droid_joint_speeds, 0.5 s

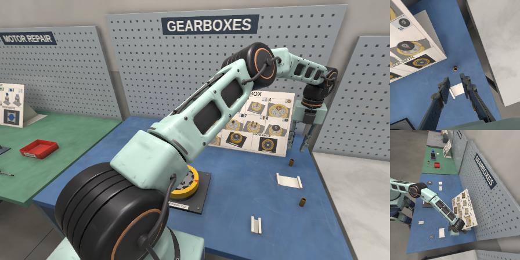R joints 21 68 -31 46 30 73 -37, 598 -369 122, -1 0 -100, -14 -99 0, 32. Torso joints 442. Base. Camera -72 -148 584, 80 25 -54, 28 -96 -3

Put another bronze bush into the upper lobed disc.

[0.04, 0.15, 0.04, -0.10, 0.01, -0.07, 0.00, 0.77, 0.000, 0.000, 0.000, 0.000]
